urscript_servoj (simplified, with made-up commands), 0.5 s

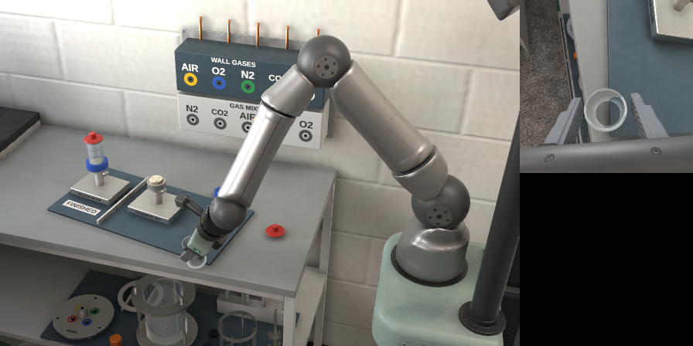R joints 1 37 19 120 -99 37 -74, 577 42 914, 52 -33 -79, -14 -94 30, 54. Torso joints 563. Base. Camera 130 1151 1890, 21 -81 -54, -97 -25 1
servoj([0.0132, 0.6444, 0.3320, 2.0925, -1.7310, 0.6449, -1.2984])
rq_move(130)
set_torso([0.563])
set_base([0.000, 0.000, 0.0000])

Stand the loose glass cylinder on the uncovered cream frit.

servoj([0.0116, 0.6695, 0.3233, 2.0949, -1.7793, 0.6470, -1.2508])
rq_move(139)
set_base([0.000, 0.000, 0.0001])
